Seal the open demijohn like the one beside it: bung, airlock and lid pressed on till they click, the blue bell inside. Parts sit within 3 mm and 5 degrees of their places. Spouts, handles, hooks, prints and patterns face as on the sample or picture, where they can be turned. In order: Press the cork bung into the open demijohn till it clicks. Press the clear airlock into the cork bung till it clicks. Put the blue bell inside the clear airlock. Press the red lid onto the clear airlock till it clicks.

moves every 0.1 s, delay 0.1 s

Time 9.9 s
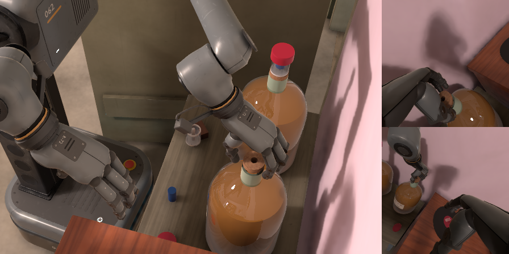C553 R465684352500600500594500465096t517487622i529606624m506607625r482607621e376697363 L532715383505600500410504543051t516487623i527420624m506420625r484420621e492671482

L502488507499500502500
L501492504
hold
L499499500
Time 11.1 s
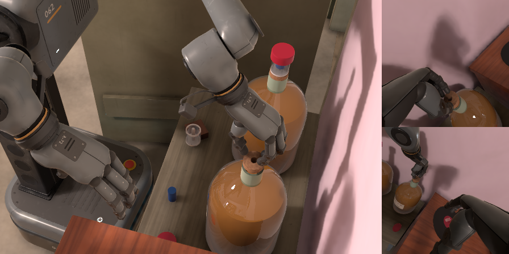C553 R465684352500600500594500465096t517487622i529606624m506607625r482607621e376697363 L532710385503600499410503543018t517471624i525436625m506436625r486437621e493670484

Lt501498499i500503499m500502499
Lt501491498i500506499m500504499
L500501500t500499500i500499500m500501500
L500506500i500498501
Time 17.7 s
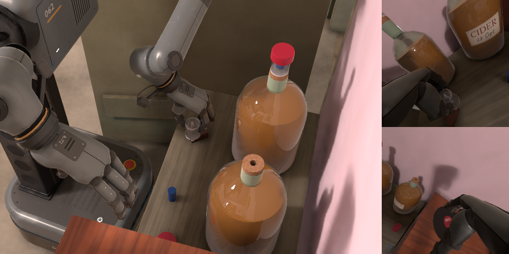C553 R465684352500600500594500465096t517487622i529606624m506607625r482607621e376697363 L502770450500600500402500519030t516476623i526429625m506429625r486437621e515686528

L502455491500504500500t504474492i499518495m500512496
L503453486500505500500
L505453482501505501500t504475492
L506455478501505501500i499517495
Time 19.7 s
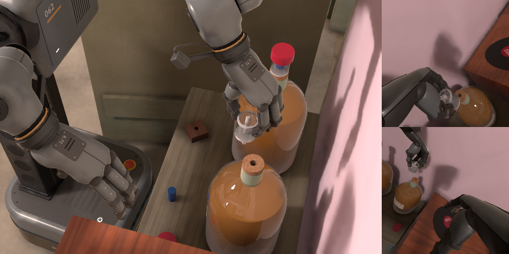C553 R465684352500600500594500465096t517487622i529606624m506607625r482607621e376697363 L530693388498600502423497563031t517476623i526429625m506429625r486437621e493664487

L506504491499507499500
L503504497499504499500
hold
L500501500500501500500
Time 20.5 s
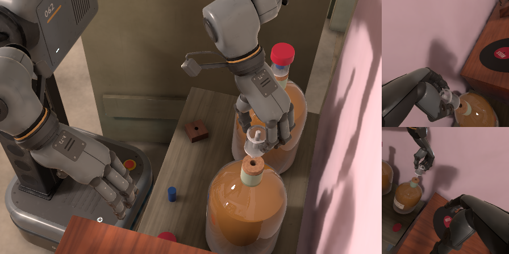C553 R465684352500600500594500465096t517487622i529606624m506607625r482607621e376697363 L532695384499600502429498571031t517476623i526429625m506429625r486437621e491666484

hold
L500505500499500499500
L500511501498500498500
L500513501
L501512501
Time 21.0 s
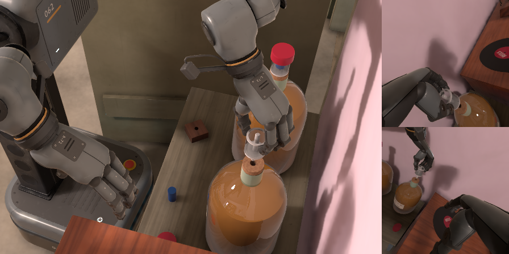C553 R465684352500600500594500465096t517487622i529606624m506607625r482607621e376697363 L532698384501600500429500571031t517476623i526429625m506429625r486437621e494667487

L500511500
L500511500
L500511500
L500511501
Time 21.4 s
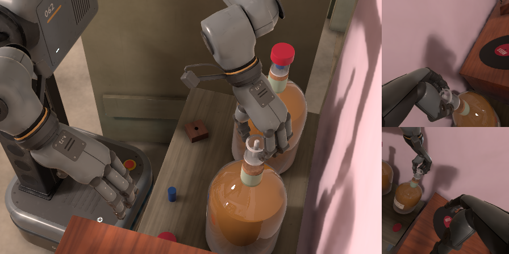C553 R465684352500600500594500465096t517487622i529606624m506607625r482607621e376697363 L532703384500600500429500571031t517476623i526429625m506429625r486437621e496670488

L500511501
L500511500
L500511499
L501512499
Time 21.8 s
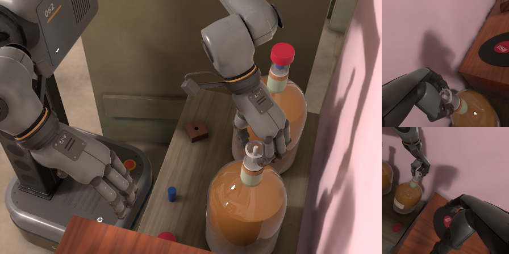C553 R465684352500600500594500465096t517487622i529606624m506607625r482607621e376697363 L532708384500600500429500571030t517476623i526429625m506429625r486437621e497671488

L501515499t505472492m500512496
L501517499501500500500t505471491i498519495
L501517499t504468488i498520494
L501517499t504467488
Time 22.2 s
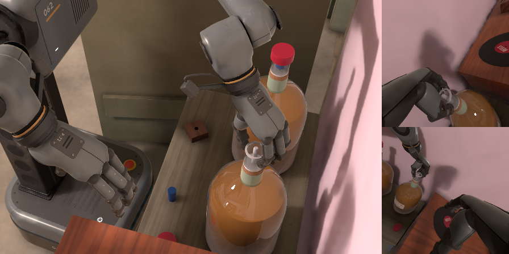C553 R465683353500600500594500465096t517487622i529606624m506607625r482607621e376697363 L532708384501600499429502570030t517476623i526429625m506429625r486437621e497672489

Lt504466488i498521494m500513496
hold
Lt503474492i499516496m500510497
L501512499t501491498i500506499m500504499
L501507499t500501500i500499500m500499500r500499500
L501504499i500499500m500499500r500498500
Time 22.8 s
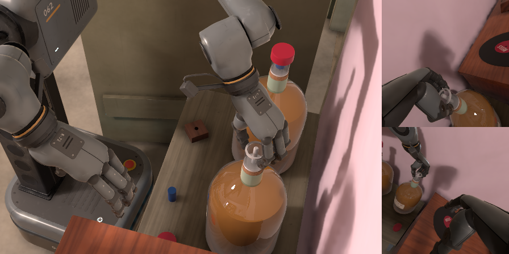C553 R465684353500600500594500465096t517487622i529606624m506607625r482607621e376697363 L532708384501600499429501570032t516477623i526428625m506428624r486437621e497672488

L500501500t500501500i500498500m500498500r500497500
L500500500t500501500i500498500m500498500r500497500
Lt500506500i501495500m500494500r499493500
Lt501512500i501490500m500490500r499486500
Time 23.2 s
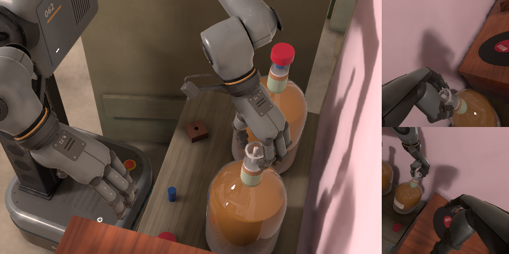C553 R465684352500600500594500465096t517487622i529606624m506607625r482607621e376697363 L532708384501600500429500571038t516480623i526425625m506425625r486433621e497671488

Li501493500m500493500r499488500
L500499500t501505501r499490500
hold
L499497500
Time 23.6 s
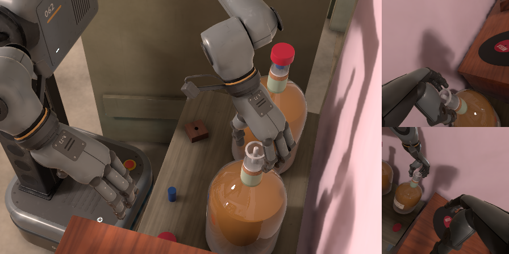C553 R465684352500600500594500465096t517487622i529606624m506607625r482607621e376697363 L532708384501600500429500571054t517489624i527418625m506418625r484419621e497671488

L500491500
L498483502
L491476505500501499500
L481478509499502499500t500494500i500504500m500504500r500505500
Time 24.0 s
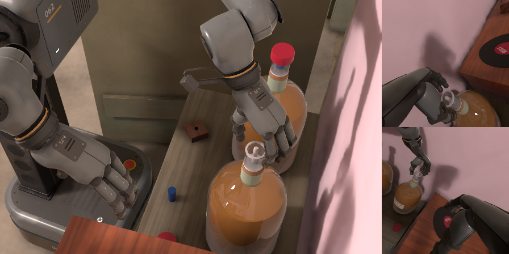C553 R465684352500600500594500465096t517487622i529606624m506607625r482607621e376697363 L531702385502600500430501571054t517489624i527418625m506418625r484418621e497668489

L468490515498503499500t500493500i500505500m500505500
L461508520498503499500m500505500r500505500e520501530
L463524521499502500500t500495500i500505500m500505500r500505500
L468534519500502500500t500499500i500501500m500501500
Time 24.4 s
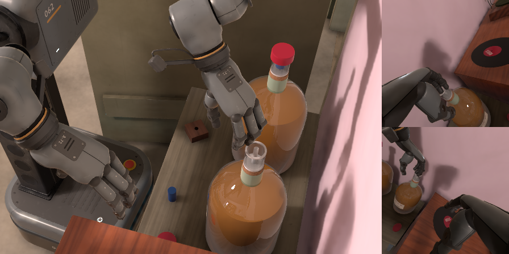C553 R465684352500600500594500465096t517487622i529606624m506607625r482607621e376697363 L515704393503600497432504574042t517482624i526423625m506424625r485424621e504667501

L471540517500502500500t501489498i499507499m500503499
L472542517t500498500i500503500m500502500
L474542517500501500500t500489498i499507499m500504499
L476543517500502500500t499504500i500499500m500501500
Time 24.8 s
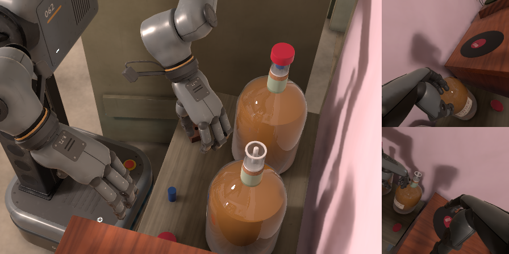C553 R465684352500600500594500465096t517487622i529606624m506607625r482607621e376697363 L503722400504600496434505575031t517476623i526429624m506427624r485427621e508672508

L478545515i500499500
L482547513500501500500t500506501
L484548511m500500501
L487549509
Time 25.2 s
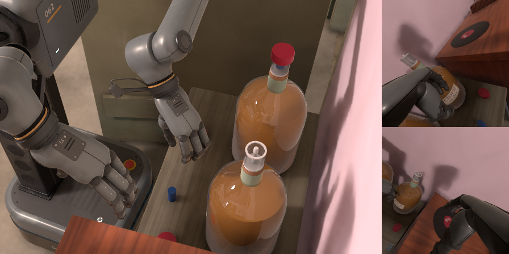C553 R465684352500600500594500465096t517487622i529606624m506607625r482607621e376697363 L494742407503600496436505576035t517479623i526428624m506427624r485427621e510679509

L490550507499500500500e501525496
L492550506e501527496
L495548504500501499500
L497543502
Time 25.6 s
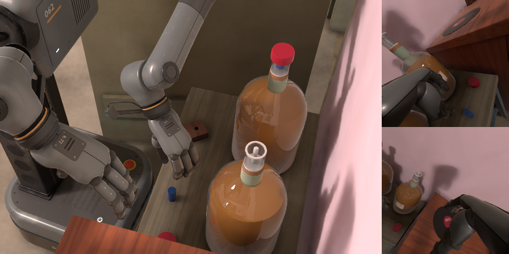C553 R465684352500600500594500465096t517487622i529606624m506607625r482607621e376697363 L491764409504600495436506577035t517479624i526428624m506427625r485427621e510689508

L498536502500500500500
L499527501
L500517501
L500510500
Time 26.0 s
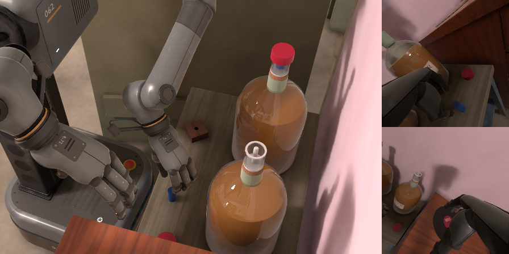C553 R465684352500600500594500465096t517487622i529606624m506607625r482607621e376697363 L490777410504600495436506577035t517479624i526428624m506427625r485427621e509696506

L500505500
hold
hold
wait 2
L499506501
